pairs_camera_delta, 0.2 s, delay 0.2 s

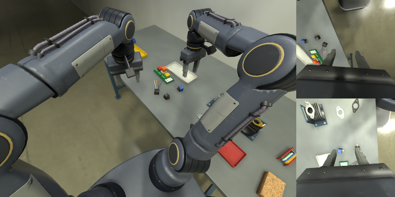R 208 -131 600, 9 69 72, -86 41 -29, 54. L -77 -73 495, 0 48 88, -97 21 -12, 58. Camera 628, 0 -60 -80

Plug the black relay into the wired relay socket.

R: position x=-56 y=+43 z=+72 rotation rx=-8.1 ry=+1.0 rz=-6.7 grip=+1 | L: position x=+38 y=+1 z=+65 rotation rx=+7.8 ry=+6.3 rz=+10.2
